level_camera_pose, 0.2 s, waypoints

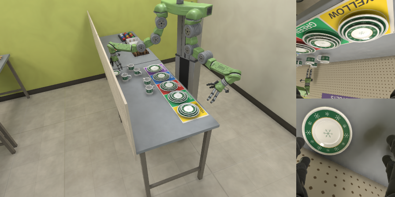R -431 998 1893, 1 100 0, 80 -1 -61, 126, tips 18 -71 147, 18 71 147, -18 72 147, -18 -71 147. L 417 945 1238, -65 74 14, -22 0 -98, 126, tips 19 101 127, 18 -102 129, -18 -102 128, -18 102 129. Base. Camera 1919, -4 61 79, 100 7 0
R392749723501600500580499439126t500500500i500500500m500500500r500500500 L604736560435574514478500402126t500500500i500500500m500500500r500500500 B500500500

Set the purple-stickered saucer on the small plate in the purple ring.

R384755730500600500577500436126t500501500 Li500500499m500500499r500501499
